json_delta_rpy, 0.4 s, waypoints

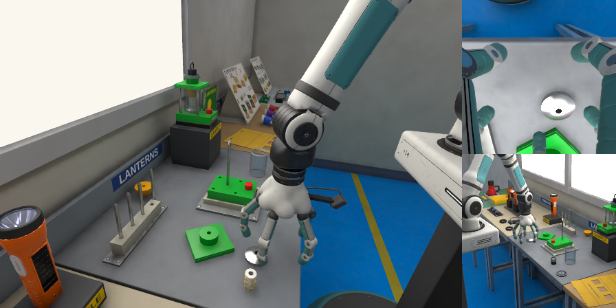R 445 124 41, 0 0 -100, 86 52 0, 113, tips 0 -64 147, 62 -20 147, 38 52 147, -38 52 147, -61 -20 147. Camera 492 548 428, 13 -89 -43, -98 -17 5

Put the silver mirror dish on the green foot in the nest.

{"arm": {"position": {"x": 2.7, "y": 2.5, "z": -19.5}, "rotation": {"roll": 0.5, "pitch": 0.0, "yaw": 0.0}, "thumb": {"thumb_x": 0.0, "thumb_y": 0.3, "thumb_z": 0.0}, "index": {"index_x": 0.3, "index_y": -0.2, "index_z": 0.0}, "middle": {"middle_x": 0.1, "middle_y": 0.4, "middle_z": 0.0}, "ring": {"ring_x": -0.1, "ring_y": 0.3, "ring_z": 0.0}, "little": {"little_x": 0.2, "little_y": -0.2, "little_z": -0.1}}}
